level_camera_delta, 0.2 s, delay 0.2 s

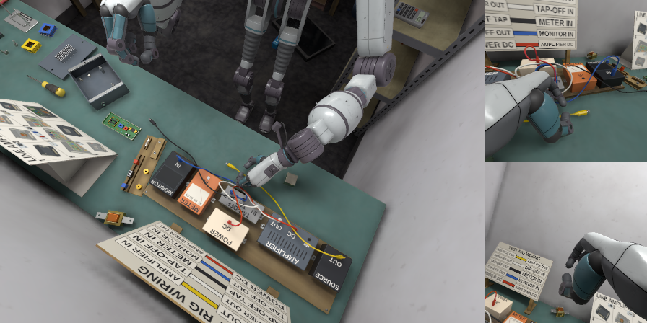R -211 416 363, 4 73 -68, -36 -63 -69, 5, tips 24 40 133, 26 77 135, 9 54 93. L 23 816 248, -48 83 29, 51 0 86, 5, tips 24 -40 134, 26 -77 136, 8 -54 93. Base. Camera 1650, 2 94 33, 100 -3 0

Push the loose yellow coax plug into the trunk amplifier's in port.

R500501500500500500501t500500500i500501500m500500499 L476514513499500500499t500501500i500500500m500500500 B500500500
